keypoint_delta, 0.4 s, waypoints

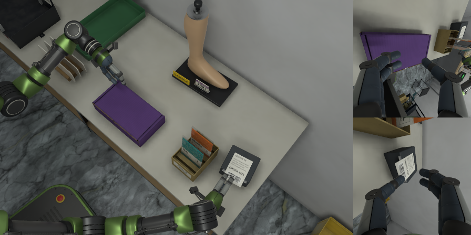R 167 1126 298, 51 45 74, 27 -89 36, 30, tips 0 -24 145, 12 23 146, -12 23 147. L -232 1081 698, 45 82 -35, 60 -57 -56, 42, tips 0 29 146, 12 -32 147, -12 -29 147. Base. Camera 1267, 0 90 44, 100 0 0

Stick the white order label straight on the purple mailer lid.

R523509497487507502482517505t500500500i500501500m500501499 L499500500492508508510491491t500492500i500508500m500508500 B500500500
